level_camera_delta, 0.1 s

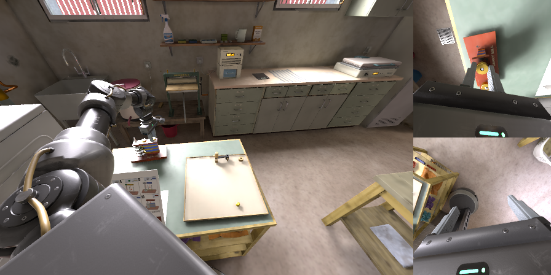R 613 340 -26, 0 100 0, 82 0 -57, 110. L -334 594 666, 0 100 0, -22 0 -97, 26. Base. Head 35 41. Camera 1543, 0 66 75, 100 0 0

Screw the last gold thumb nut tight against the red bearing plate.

R501500500 L501500500500500500510 B500500500
